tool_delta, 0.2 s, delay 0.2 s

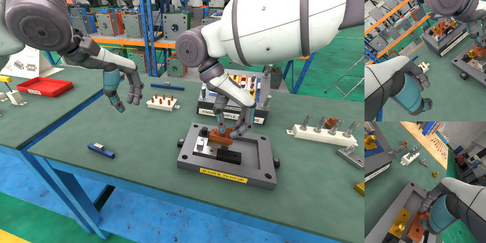R 142 325 381, -5 98 -17, 96 0 -28, 9, tips 22 40 153, 34 69 154, 9 70 154. L -160 252 418, 0 100 0, -45 0 -89, 28, tips 21 -34 153, 34 -83 154, 9 -82 154. Base. Camera 424, 0 61 79, 100 0 0

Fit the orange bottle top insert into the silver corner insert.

R500501507500500500491t501526490i497488495m499488495 L501501499500500500499t500500500i500500500m500500500 B500500500
